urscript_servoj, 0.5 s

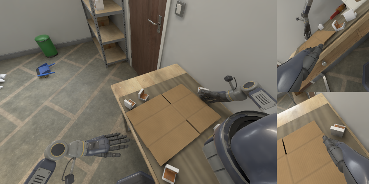R joints 97 70 -98 57 111 -66 4, 362 -534 68, -1 74 -68, 74 -45 -50, 28, tips 55 104 74, 26 141 101, 4 153 102, -14 144 99, -39 121 88. L joints 86 33 -116 102 80 -64 -74, 301 48 29, -1 -28 -96, 4 96 -28, 28, tips 55 -103 75, 26 -141 101, 4 -153 102, -18 -145 97, -39 -121 88. Torso joints 623. Base. Head -20 50. Camera 103 -27 680, 60 -22 -77, -34 -94 0
servoj([1.6932, 1.2165, -1.7090, 0.9961, 1.9408, -1.1515, 0.0680]) # right
rq_move(180) # right
set_thumb([0.055, 0.104, 0.074]) # right
set_index([0.026, 0.141, 0.101]) # right
set_middle([0.004, 0.153, 0.102]) # right
set_ring([-0.014, 0.144, 0.099]) # right
set_little([-0.039, 0.121, 0.088]) # right
servoj([1.5030, 0.5791, -2.0253, 1.7866, 1.3888, -1.1226, -1.2850]) # left
rq_move(180) # left
set_thumb([0.055, -0.103, 0.075]) # left
set_index([0.026, -0.141, 0.101]) # left
set_middle([0.004, -0.153, 0.102]) # left
set_ring([-0.018, -0.145, 0.097]) # left
set_little([-0.039, -0.121, 0.088]) # left
set_torso([0.623])
set_base([0.000, 0.000, 0.0000])
set_head([-0.3498, 0.8724])

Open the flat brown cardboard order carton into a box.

servoj([1.7998, 1.2717, -1.7555, 1.2504, 1.9220, -1.1280, 0.2268]) # right
set_index([0.027, 0.143, 0.097]) # right
set_middle([0.005, 0.153, 0.102]) # right
set_ring([-0.021, 0.145, 0.095]) # right
set_little([-0.040, 0.123, 0.085]) # right
servoj([1.5006, 0.5782, -2.0233, 1.7859, 1.3878, -1.1231, -1.2836]) # left
set_index([0.027, -0.144, 0.097]) # left
set_little([-0.040, -0.123, 0.085]) # left
set_base([0.000, 0.000, -0.0001])
set_head([-0.3518, 0.8722])
